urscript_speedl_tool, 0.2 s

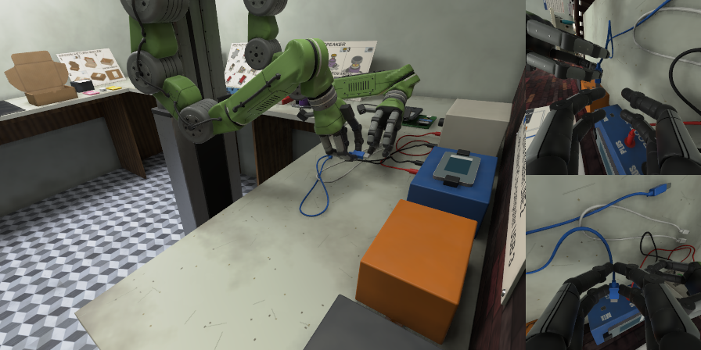R 191 300 630, 45 89 13, 57 -39 72, 0, tips 19 -6 147, 18 8 147, -18 13 146, -18 -12 146. L 273 300 655, -47 47 -75, 24 88 40, 22, tips 18 19 147, 18 -19 146, -18 -19 147, -18 19 147. Base. Camera 1244, -3 48 87, 100 7 0

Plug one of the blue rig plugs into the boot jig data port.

speedl(in_tool([-0.098, -0.035, 0.074, 0.68, 0.00, -0.16]), a=5) # right
rq_move(255) # right
set_thumb([0.000, 0.000, 0.000]) # right
set_index([0.000, 0.000, 0.000]) # right
set_middle([0.000, 0.000, 0.000]) # right
set_ring([0.000, 0.000, 0.000]) # right
speedl(in_tool([0.012, 0.060, -0.058, -0.71, -0.95, -0.63]), a=5) # left
rq_move(212) # left
set_thumb([0.000, 0.000, 0.000]) # left
set_index([0.000, 0.000, 0.000]) # left
set_middle([0.000, 0.000, 0.000]) # left
set_ring([0.000, 0.000, 0.000]) # left
set_base([0.000, 0.000, 0.00])
